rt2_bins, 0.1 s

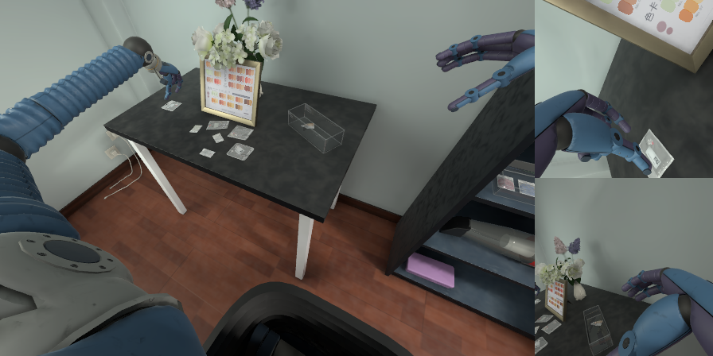R 644 -31 310, -12 82 -56, 95 25 17, 116, tips 15 -27 139, 23 111 142, 6 111 142, -11 111 137. L 686 880 73, -1 37 -93, -100 3 3, 27, tips 16 -10 144, 15 -71 142, 6 -34 79, -9 -31 71. Camera 130 47 530, 54 37 -76, 50 -86 -7

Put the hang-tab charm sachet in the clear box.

0 128 128 128 128 128 128 0 128 128 128 128 128 128 128 128 128 128 128 128 129 134 119 127 128 130 196 128 128 128 128 128 128 128 128 128 128 128 128
